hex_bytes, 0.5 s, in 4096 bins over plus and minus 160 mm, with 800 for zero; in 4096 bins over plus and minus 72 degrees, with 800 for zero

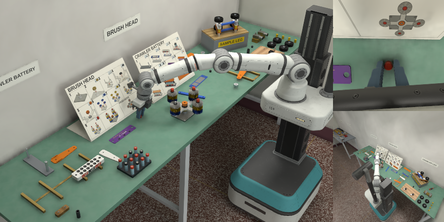R -135 1222 1691, -17 98 11, 53 0 85, 20. Base. Camera 1239, 0 58 82, 100 0 0

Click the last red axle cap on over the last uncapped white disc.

83D7FC6DE800800800FFC800800800
